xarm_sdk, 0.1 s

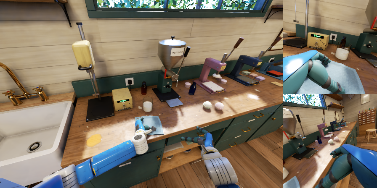R 510 -216 970, 69 49 -53, 58 -82 0, 96, tips 15 -12 123, 21 106 124, 4 106 125. L 629 19 875, 64 -50 -59, -67 -74 -9, 89, tips 19 5 125, 21 -98 125, 6 -100 125. Base. Head 6 36. Camera 136 9 1474, 81 8 -58, 10 -99 0
right.set_servo_cartesian([510.3, -215.7, 970.0, -179.8, -58.0, 35.0])
right.set_gripper_position(850)
right.move_thumb(15.0, -12.0, 123.1)
right.move_index(21.2, 105.6, 124.2)
right.move_middle(4.0, 106.3, 125.3)
left.set_servo_cartesian([628.8, 18.8, 875.1, -171.3, -53.4, -48.9])
left.set_gripper_position(790)
left.move_thumb(18.7, 5.2, 125.0)
left.move_index(21.1, -98.2, 125.4)
left.move_middle(5.6, -99.9, 125.2)
base.move(0.0, 0.0, 0.0)
head.move(5.8, 35.5)

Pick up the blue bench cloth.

right.set_servo_cartesian([512.2, -216.0, 969.0, -179.7, -57.9, 34.9])
left.set_servo_cartesian([629.7, 18.6, 874.4, -172.0, -52.9, -48.3])
left.set_gripper_position(713)
left.move_thumb(14.8, 1.6, 123.9)
left.move_index(21.1, -93.2, 125.4)
left.move_middle(3.6, -94.9, 125.2)
base.move(0.0, -0.1, 0.0)
